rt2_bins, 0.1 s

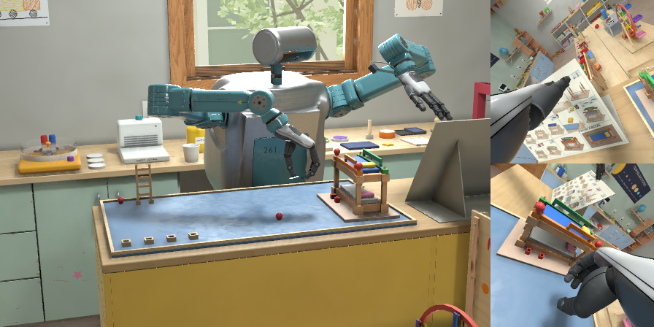R 552 -131 120, 0 0 -100, 62 78 0, 26, tips 15 26 125, 24 68 125, 6 68 125. L 579 223 240, 0 0 -100, -97 -23 0, 30, tips 55 -104 75, 27 -143 97, 4 -153 102. Base. Camera 2159 -974 591, -89 38 -24, 39 92 -1

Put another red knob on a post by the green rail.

0 134 114 118 128 128 130 186 128 128 128 128 128 128 128 128 128 128 128 128 128 128 128 178 128 128 128 128 128 128 128 128 128 128 128 128
